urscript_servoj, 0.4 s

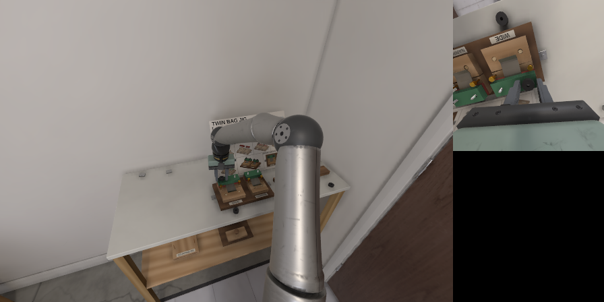R joints 32 41 41 92 -31 58 -151, 597 -42 80, 0 0 -100, 19 98 0, 34. Torso joints 451. Base. Camera 16 123 677, 77 -25 -59, -31 -95 0
servoj([0.5585, 0.7234, 0.7092, 1.6091, -0.5371, 1.0105, -2.6277])
rq_move(177)
set_torso([0.451])
set_base([0.000, 0.000, 0.0000])

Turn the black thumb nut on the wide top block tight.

servoj([0.5722, 0.7286, 0.7256, 1.6105, -0.5420, 1.0095, -2.6871])
rq_move(205)
